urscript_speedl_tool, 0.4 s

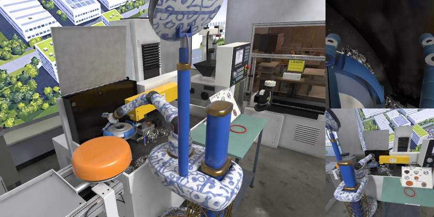R -499 735 1525, -62 59 51, 33 -40 86, 142, tips 0 -82 147, 71 41 147, -70 42 147. Base. Camera 947, -1 38 93, 100 4 0

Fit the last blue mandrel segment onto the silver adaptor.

speedl(in_tool([0.035, 0.019, -0.032, -0.02, -0.02, -0.01]), a=5)
rq_move(0)
set_thumb([0.000, 0.005, 0.000])
set_index([-0.005, -0.001, 0.000])
set_middle([0.006, -0.003, 0.000])
set_base([0.000, 0.000, 0.000])
